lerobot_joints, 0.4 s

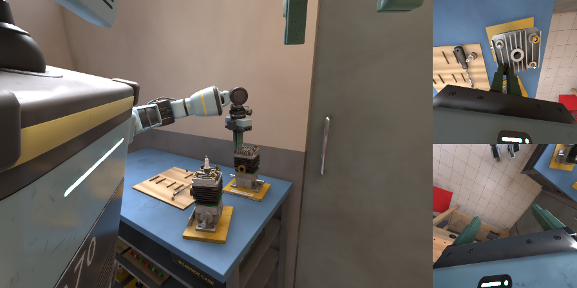R joints 143 19 -77 85 -53 115 -102, 358 -75 533, 0 0 -100, 0 100 0, 110. L joints 88 77 -62 84 85 -101 -146, 434 573 214, -1 1 -100, 49 -87 -1, 9. Torso joints 486. Base. Camera 236 -255 489, 12 95 -30, 99 -14 -4
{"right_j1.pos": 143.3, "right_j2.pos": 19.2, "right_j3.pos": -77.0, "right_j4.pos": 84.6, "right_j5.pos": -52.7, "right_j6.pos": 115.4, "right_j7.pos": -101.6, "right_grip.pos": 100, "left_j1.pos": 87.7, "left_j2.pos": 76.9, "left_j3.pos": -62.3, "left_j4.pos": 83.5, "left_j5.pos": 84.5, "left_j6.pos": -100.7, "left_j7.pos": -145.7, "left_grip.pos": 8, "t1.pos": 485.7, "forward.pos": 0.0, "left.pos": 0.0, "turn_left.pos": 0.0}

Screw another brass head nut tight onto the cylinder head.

{"right_j1.pos": 143.3, "right_j2.pos": 19.3, "right_j3.pos": -77.0, "right_j4.pos": 84.6, "right_j5.pos": -52.7, "right_j6.pos": 115.4, "right_j7.pos": -101.6, "right_grip.pos": 100, "left_j1.pos": 87.2, "left_j2.pos": 76.8, "left_j3.pos": -61.6, "left_j4.pos": 83.6, "left_j5.pos": 84.3, "left_j6.pos": -100.9, "left_j7.pos": -167.0, "left_grip.pos": 0, "t1.pos": 485.7, "forward.pos": -0.1, "left.pos": 0.0, "turn_left.pos": 0.0}
